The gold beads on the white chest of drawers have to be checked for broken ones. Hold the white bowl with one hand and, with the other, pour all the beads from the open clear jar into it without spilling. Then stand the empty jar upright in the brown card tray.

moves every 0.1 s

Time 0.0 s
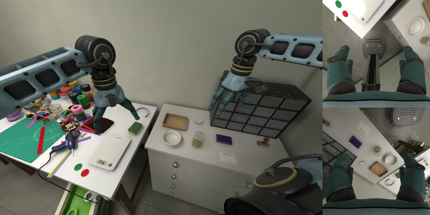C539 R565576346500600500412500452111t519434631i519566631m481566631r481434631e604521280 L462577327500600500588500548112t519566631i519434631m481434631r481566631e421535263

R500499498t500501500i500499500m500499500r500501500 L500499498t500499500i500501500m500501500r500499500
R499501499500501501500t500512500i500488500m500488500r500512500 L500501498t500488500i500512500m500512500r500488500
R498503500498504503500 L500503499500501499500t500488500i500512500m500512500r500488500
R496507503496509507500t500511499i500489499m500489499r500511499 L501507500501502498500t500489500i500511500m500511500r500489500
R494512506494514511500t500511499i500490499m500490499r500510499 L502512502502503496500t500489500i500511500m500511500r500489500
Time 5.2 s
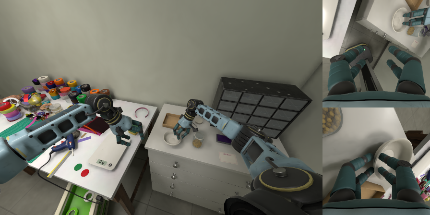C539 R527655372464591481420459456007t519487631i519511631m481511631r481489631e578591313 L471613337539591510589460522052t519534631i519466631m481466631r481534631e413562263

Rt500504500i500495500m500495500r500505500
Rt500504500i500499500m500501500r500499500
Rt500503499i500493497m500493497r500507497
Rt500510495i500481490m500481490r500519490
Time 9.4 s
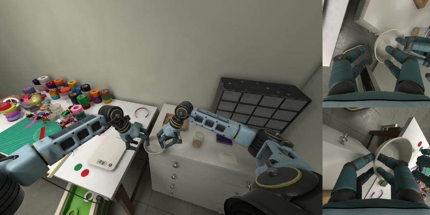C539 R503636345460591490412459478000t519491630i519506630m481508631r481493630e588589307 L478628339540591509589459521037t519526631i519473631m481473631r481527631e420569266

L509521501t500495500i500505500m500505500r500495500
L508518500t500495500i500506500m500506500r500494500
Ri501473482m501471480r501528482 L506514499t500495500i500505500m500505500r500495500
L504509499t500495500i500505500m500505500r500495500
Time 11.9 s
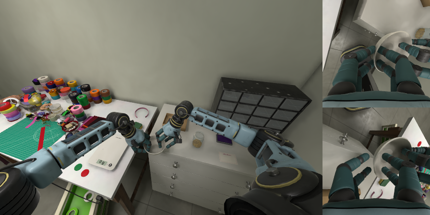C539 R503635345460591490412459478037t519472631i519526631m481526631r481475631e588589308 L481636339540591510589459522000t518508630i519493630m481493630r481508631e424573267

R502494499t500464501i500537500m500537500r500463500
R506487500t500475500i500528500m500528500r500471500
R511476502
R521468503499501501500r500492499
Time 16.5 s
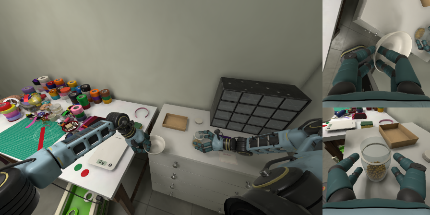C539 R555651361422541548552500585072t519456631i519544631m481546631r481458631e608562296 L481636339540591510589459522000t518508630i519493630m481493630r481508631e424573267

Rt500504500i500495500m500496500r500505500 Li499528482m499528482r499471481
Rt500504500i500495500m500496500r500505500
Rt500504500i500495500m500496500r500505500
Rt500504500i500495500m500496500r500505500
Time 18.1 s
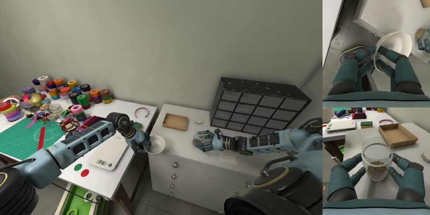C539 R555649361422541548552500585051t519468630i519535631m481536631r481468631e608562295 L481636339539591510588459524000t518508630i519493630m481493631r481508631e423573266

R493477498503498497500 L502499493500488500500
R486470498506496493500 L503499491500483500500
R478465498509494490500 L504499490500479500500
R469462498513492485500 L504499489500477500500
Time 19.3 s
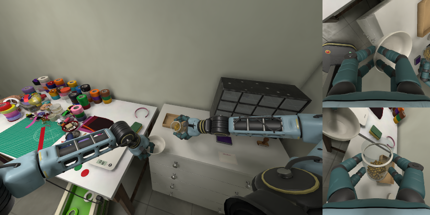C539 R523623360435558549508441580051t519468630i519535631m481536631r481468631e611553291 L484635334530591528566460563000t518508630i519493630m481493631r481508631e416569264

R452495497521487477500 Li499528482m499528482r499471480
R457497497519489479500 Li499528482m499528482r499471480
R464498498516491482500 Li499528482m499528482r499471481
R473498497512493487500 L500499498i499528482m499528482r499471481
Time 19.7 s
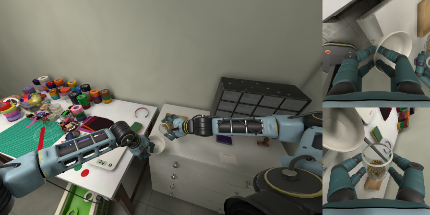C539 R508622360444562555480425563051t519468630i519535631m481536631r481468631e606562300 L484635334530591528566460563000t518508630i519493630m481493631r481508631e416569264

R481499498508495491500 Li499528482m499528482r499471480
R489499498505497495500t499522494i500464489m500465489r500535488 Li499528482m499528482r499471480
Li499528482m499528482r499471481
Li499528482m499528482r499471481
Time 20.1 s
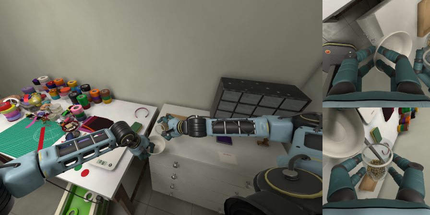C539 R504622359445562557473423558050t518468630i519535631m481536631r481469631e603565303 L484635334530591528566460563000t518508630i519493630m481493631r481508631e416569264

Li499528482m499528482r499471480
Li499528482m499528482r499471480
Li499528482m499528482r499471481
Li499528482m499528482r499471481
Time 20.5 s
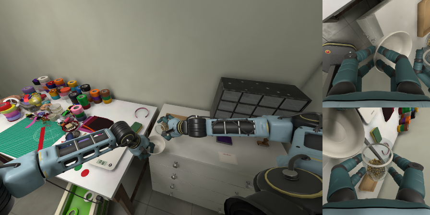C539 R504622359445562556473423558050t518468630i519535631m481536631r481469631e603566303 L484635334530591528566460563000t518508630i519493630m481493631r481508631e416569264

Li499528482m499528482r499471480
R500500498 Li499528482m499528482r499471480
Li499528482m499528482r499471481
Lt501481490i498528482m498528482r499471481
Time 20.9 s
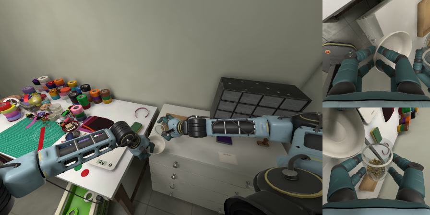C539 R504622359445562556473423558050t518468630i519535631m481536631r481469631e603566303 L484635334530591528566460563000t518508630i519493630m481493631r481508631e416569264

R499500499 Li498528482m498528482r499471480
Li498528482m498528482r498471481
Li498528482m498528482r498471481
Li498528482m498528482r498471481
R500498498501500499500 Li498528482m498528482r498471481
R500498498503500498500 Li498528482m498528482r498471481
R499498497508500495500 Li498528482m498528482r498471481
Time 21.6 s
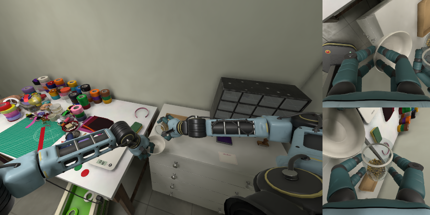C539 R504622359446562557472423557050t518468630i519535631m481536631r481469631e603566303 L484635334530591528566460563000t518508630i519493630m481493631r481508631e416569264

R499498497513500492500 Li498528482m498528482r498471481
R498497496519500489500 Li498528482m498528482r498471481
R497497495522500486500 Li498528482m498528482r498471481
R497496494525500485500 Li498528482m498528482r498471481
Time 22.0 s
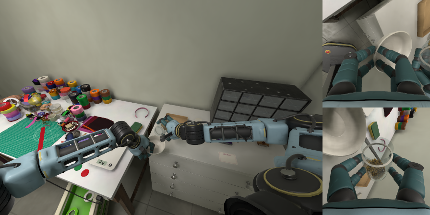C539 R504622359452557567464418543050t518468630i519535631m481536631r481469631e601568305 L484635334530591528566460563000t518508630i519493630m481493631r481508631e416569264

R496496493525500485500 Li498528482m498528482r498471481
R496496493524500486500 Li498528482m498528482r498471481
R496497493522500487500 Li498528482m498528482r498471481
R496497493520500489500 Li498528482m498528482r498471481
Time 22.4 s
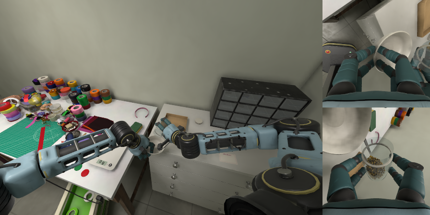C539 R503621358460544580450416521050t518468630i519535631m481536631r481469631e598574307 L484635334530591528566460563000t518508630i519493630m481493631r481508631e416569264

R496497493518501490500 Li498528482m498528482r498471481
R496497493516501491500 Li498528482m498528482r498471481
R497497494514500492500 Li498528482m498528482r498471481
R497497494513500492500 Li498528482m498528482r498471481
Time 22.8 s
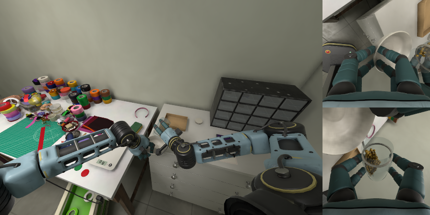C539 R502620356464532588441419506050t518468630i519535631m481536631r481469631e594579308 L484635334530591528566460563000t518508630i519493630m481493631r481508631e416569264

R497498494512500493500 Li498528482m498528482r498471481
R497497494512500493500 Li498528482m498528482r498471481
R497497494511500493500 Li498528482m498528482r498471481
R497496494511500493500 Li498528482m498528482r498471481
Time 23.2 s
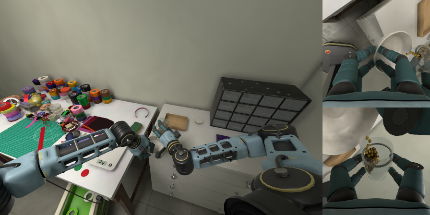C539 R501619355466524591436423497050t518468630i519535631m481536631r481469631e592583308 L484635334530591528566460563000t518508630i519493630m481493631r481508631e416569264

R497496494510500494500 Li498528482m498528482r498471481
R497495494511500494500 Li498528482m498528482r498471481
R497495494511500494500 Li498528482m498528482r498471481
R496494494511500493500 Li498528482m498528482r498471481
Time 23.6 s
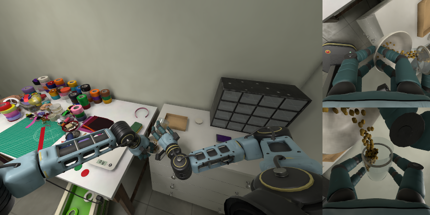C539 R500618354468515594430430487050t518468630i519535631m481536631r481469631e590585308 L484635334530591528566460563000t518508630i519493630m481493631r481508631e416569264

R496493494511500493500 Li498528482m498528482r498471481
R497492494511500493500 Li498528482m498528482r498471481
R497491493512500493500 Li498528482m498528482r498471481
R497490493512500493500 Li498528482m498528482r498471481
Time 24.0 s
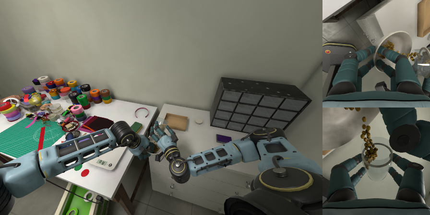C539 R500615352469506595425438479050t518468630i519535631m481536631r481469631e588587309 L484635334530591528566460563000t518508630i519493630m481493631r481508631e416569264

R496489493513500493500 Li498528482m498528482r498471481
R496489493512500493500 Li498528482m498528482r498471481
R496489493512500493500 Li498528482m498528482r498471481
R497491494510500494500 Li498528482m498528482r498471481
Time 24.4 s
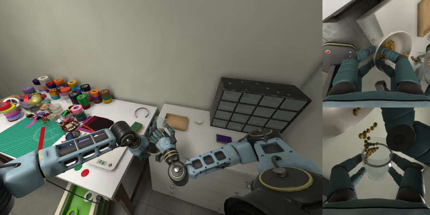C539 R498612350469496595420447471050t518468630i519535631m481536631r481469631e587589309 L484635334530591528566460563000t518508630i519493630m481493631r481508631e416569264

R498492495508500496500 Li498528482m498528482r498471481
Li498528482m498528482r498471481
Li498528482m498528482r498471481
R499498498501500499500 Li498528482m498528482r498471481
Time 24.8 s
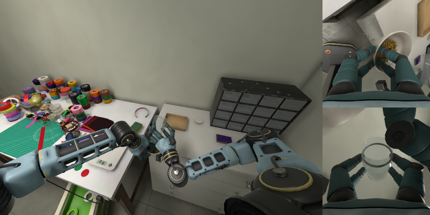C539 R498610349468490594418452468050t518468630i519535631m481536631r481469631e586590309 L484635334530591528566460563000t518508630i519493630m481493631r481508631e416569264

Li498528482m498528482r498471481
Li498528482m498528482r498471481
Li498528482m498528482r498471481
Li498528482m498528482r498471481
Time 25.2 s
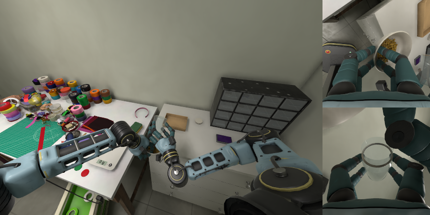C539 R498610349468490594418453468050t518468630i519535631m481536631r481469631e586590309 L484635334530591528566460563000t518508630i519493630m481493631r481508631e416569264

Li498528482m498528482r498471481
Li498528482m498528482r498471481
Li498528482m498528482r498471481
R500500499500500501500 Li498528482m498528482r498471481
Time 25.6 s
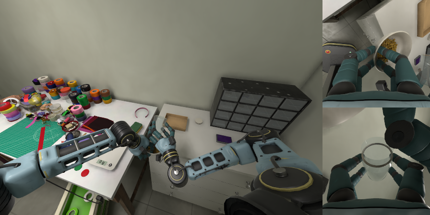C539 R498610349468490594418453468050t518468630i519535631m481536631r481469631e586590309 L484635334530591528566460563000t518508630i519493630m481493631r481508631e416569264

R501501501497500502500 Li498528482m498528482r498471481
R502502504492500505500 Li498528482m498528482r498471481
R505505508484500510500 Li498528482m498528482r498471480
R508507513476500515500 Li498528482m498528482r498471480
